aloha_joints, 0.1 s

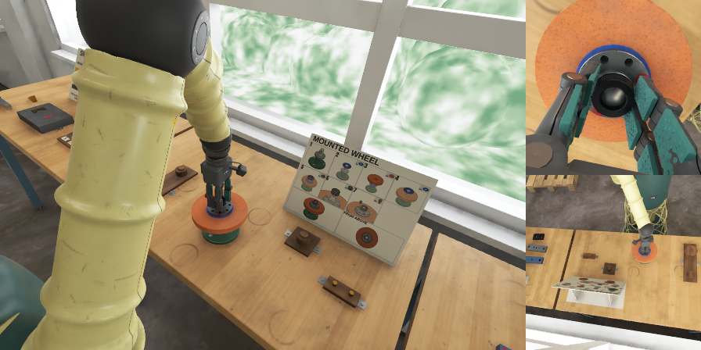R joints 158 6 13 117 -15 -43 115, 635 -149 144, 0 0 -100, -100 8 0, 37. Torso joints 569. Base. Camera 49 -470 760, 75 24 -61, 34 -94 5
[2.750, 0.099, 0.222, 2.042, -0.258, -0.749, 2.014, 0.33, 0.569, 0.000, 0.000, 0.000]

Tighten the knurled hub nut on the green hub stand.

[2.751, 0.096, 0.217, 2.043, -0.253, -0.748, 2.025, 0.25, 0.569, 0.000, 0.000, 0.000]
